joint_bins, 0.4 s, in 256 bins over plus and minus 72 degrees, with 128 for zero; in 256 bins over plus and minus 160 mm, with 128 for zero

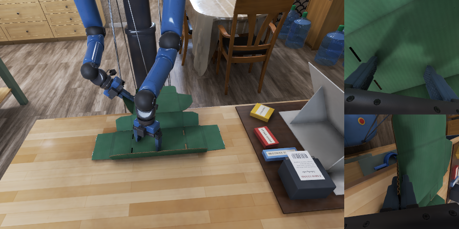R joints -5 -22 109 42 -83 -1, 299 -47 83, 3 67 -74, -5 74 67, 7. L joints -20 20 63 3 -80 -12, 526 38 22, 4 -7 -100, 53 85 -4, 92. Torso joints 786. Base. Camera 1108 142 705, -74 1 -67, 5 100 -4

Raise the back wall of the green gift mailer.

128 128 128 128 128 128 0 135 117 143 142 127 50 249 128 128 128 128
